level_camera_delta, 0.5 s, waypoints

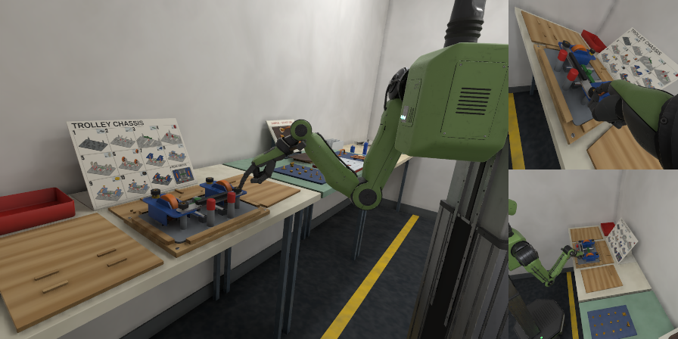R 42 290 863, -3 100 0, -100 -3 4, 0, tips 33 78 94, 29 115 119, 5 40 64, -10 37 59. Base. Camera 383, 2 26 97, 100 -6 0

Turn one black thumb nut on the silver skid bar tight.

R471505498500498497500t500501500i498489505m500500500r500500500 B500500500
